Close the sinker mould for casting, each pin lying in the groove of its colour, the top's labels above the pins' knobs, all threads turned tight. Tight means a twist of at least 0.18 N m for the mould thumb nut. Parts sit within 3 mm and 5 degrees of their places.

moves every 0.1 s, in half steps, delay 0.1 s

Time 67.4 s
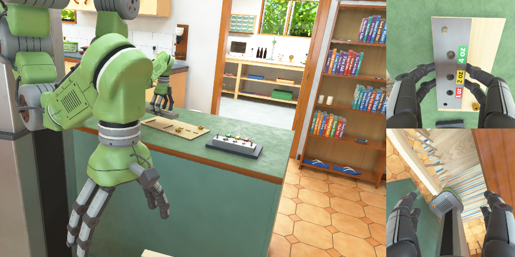C519 R477579339502600499428501431126t518426647i518574647m482574647r482426647e424546388 L470598578499600499556501583049t518532646i518467646m482467646r482532646e444551507

L592468435500494500500
L593476437499494498500
L595482436499494498500
L595488436499494498500
L595490436499494498500
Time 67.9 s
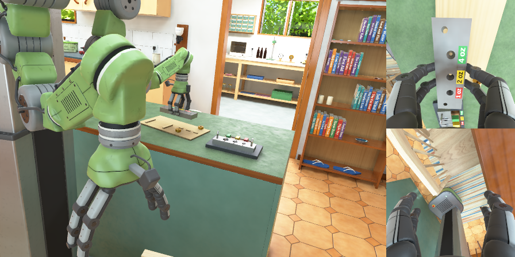C519 R477580338502600499428501431126t518426647i518574647m482574647r482426647e424546388 L492593563499600499552501585049t518532646i518467646m482467646r482532646e448551504

L595494436500494497500
L594496434500492497500
L594496434499492498500
L592494435499494498500
L595494436499494498500
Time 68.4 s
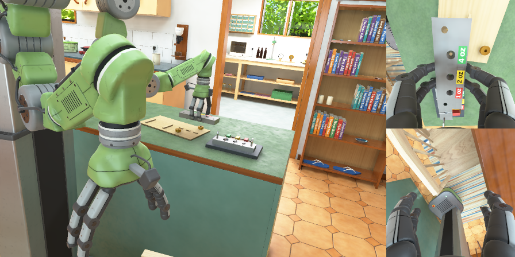C519 R477580338502600499428501431126t518426647i518574647m482574647r482426647e424546388 L517593547500600499546501589049t518532646i518467646m482467646r482532646e457551504

L595496436499494498500
L595496436500494497500
L595498436500494497500
L592500438
L577502448499496498500
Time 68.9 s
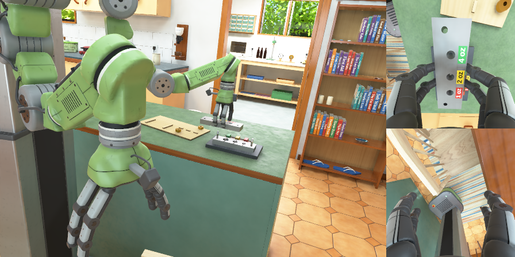C519 R477580338502600499428501431126t518426647i518574647m482574647r482426647e424546388 L544593529500600499541501591049t518532646i518467646m482467646r482532646e476549502

L556502461
L530500480
hold
hold
hold
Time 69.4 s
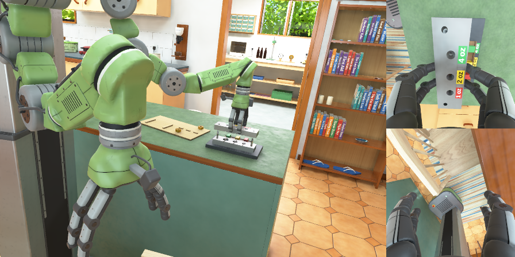C519 R477580338502600499428501431126t518426647i518574647m482574647r482426647e424546388 L555595522500600498540501592049t518532646i518467646m482467646r482532646e482547501

L497494500
hold
hold
L496494498
hold
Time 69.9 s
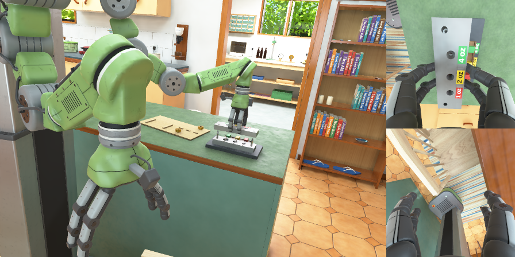C519 R477580338502600499428501431126t518426647i518574647m482574647r482426647e424546388 L555595522500600498540501592049t518532646i518467646m482467646r482532646e481547501

hold
hold
hold
L499502498501500502500
L499510498
